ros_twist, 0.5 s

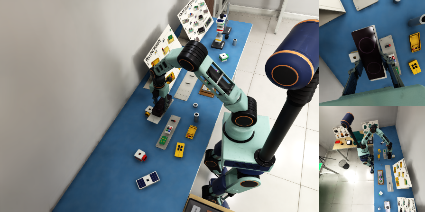R 458 -191 917, 1 0 -100, -94 34 -1, 55. Base. Camera 208 700 2036, 18 -61 -77, -98 -19 -8

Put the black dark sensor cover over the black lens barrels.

twist: {linear: {x: -0.182, y: -0.201, z: 0.001}, angular: {x: 0.00, y: 0.01, z: 0.07}}
gripper: {position: 0.044}
cmd_vel: {linear: {x: 0.000, y: 0.000}, angular: {z: 0.000}}
